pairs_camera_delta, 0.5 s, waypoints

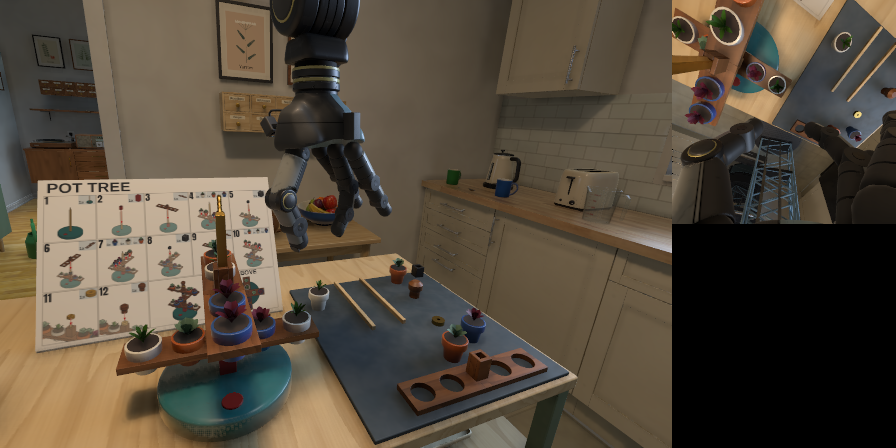R -23 4 474, 1 96 28, 65 -22 73, 55, tips 0 -40 176, 30 124 157, 0 38 179, -30 120 161. Camera 399, 5 -95 -29

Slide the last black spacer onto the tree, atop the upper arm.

position x=+105 y=-8 z=+166 rotation rx=+2.2 ry=-28.2 rz=-7.4 grip=+1 thumb thumb_x=+0 thumb_y=+0 thumb_z=+0 middle middle_x=+0 middle_y=+0 middle_z=+0 ring ring_x=+0 ring_y=+5 ring_z=-5
